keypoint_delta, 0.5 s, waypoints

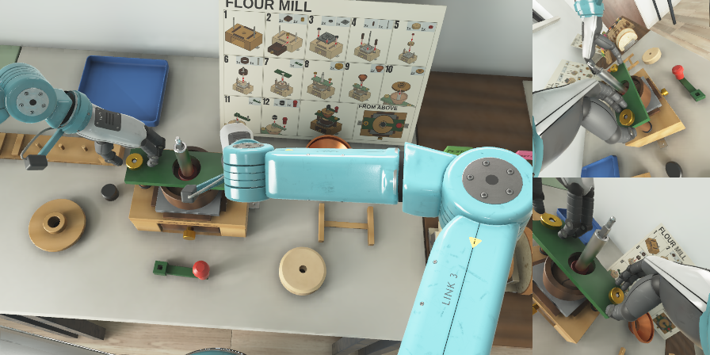R -41 748 364, 0 100 0, -12 0 99, 42, tips 15 18 124, 24 75 125, 6 75 125. L -221 748 378, -1 100 0, -99 -1 -12, 42, tips 15 -18 124, 24 -75 125, 7 -76 125. Base. Camera 918, 1 91 42, 100 -2 0

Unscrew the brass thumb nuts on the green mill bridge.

R500501500459501533542501469t500510500i500489500m500489500 L499502500534500541468499458t500489500i500511500m500511500 B500500500
